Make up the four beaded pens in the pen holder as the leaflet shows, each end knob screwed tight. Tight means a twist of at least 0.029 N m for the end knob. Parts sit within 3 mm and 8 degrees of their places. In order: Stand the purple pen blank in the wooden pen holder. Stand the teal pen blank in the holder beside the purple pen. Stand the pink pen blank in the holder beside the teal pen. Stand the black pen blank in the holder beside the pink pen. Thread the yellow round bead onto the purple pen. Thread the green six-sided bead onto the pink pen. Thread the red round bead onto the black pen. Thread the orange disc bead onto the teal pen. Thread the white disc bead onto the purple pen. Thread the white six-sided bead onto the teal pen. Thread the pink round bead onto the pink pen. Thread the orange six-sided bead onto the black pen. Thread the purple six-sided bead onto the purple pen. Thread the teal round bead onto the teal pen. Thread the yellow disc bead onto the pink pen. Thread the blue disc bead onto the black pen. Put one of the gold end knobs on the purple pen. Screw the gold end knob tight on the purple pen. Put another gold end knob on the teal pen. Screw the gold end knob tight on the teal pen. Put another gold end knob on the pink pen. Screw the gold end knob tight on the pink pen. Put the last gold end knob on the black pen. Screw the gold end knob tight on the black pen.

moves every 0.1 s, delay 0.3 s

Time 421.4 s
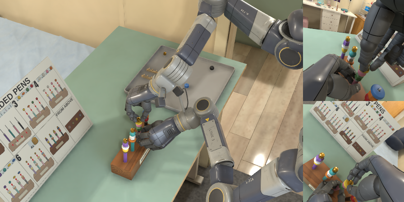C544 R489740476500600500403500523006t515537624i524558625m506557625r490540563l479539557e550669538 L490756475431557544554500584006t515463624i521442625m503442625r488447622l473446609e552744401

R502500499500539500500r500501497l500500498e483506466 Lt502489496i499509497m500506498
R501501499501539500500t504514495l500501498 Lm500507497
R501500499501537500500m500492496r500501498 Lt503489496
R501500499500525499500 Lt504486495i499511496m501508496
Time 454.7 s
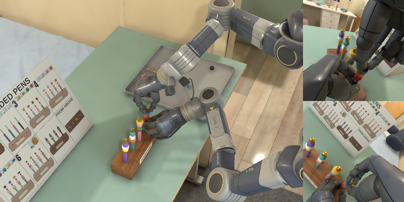C544 R496739486501600499402501519006t515535624i524555626m506556625r490541561l478540555e557691548 L495756486431558544554500584005t514463624i521445625m504442625r488448622l472448608e553742411

R501500499501542499500t500498500i500502500m500502500e480471467 Ll499499500e500499500
R501499499500520500500t500497500i500503500m500504500
Rt500497500i500504500m500504500
hold
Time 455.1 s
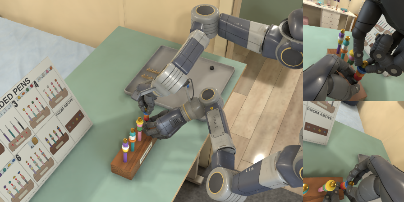C544 R495739486500600499457501590006t515535624i524556626m506556625r490541561l478540555e542685530 L495757486431558544554500584005t514463624i521445625m504442625r488448622l473448609e553741411

Rt501500500i500504500m500502500r500500502l500500501
Rt501500500r500499503l500500502
Rm500501500r500499504 Ll500501500
R502502499501500500500r500500502l500500502e499493497
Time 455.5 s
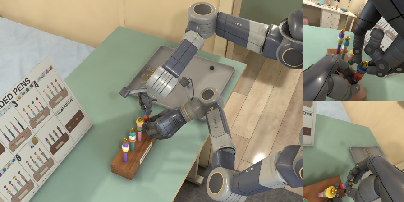C544 R495739486500600499473501596014t514531624i524560626m506561625r490541561l478540555e540682527 L495756486431558544554500584005t515463624i521445625m504442625r488448622l473447609e553742411

R502502500501494500500r500500502e501490501
R501501499501474500500
R501500500500455500500i499500500l501499502e519486531
R502500500500446500500
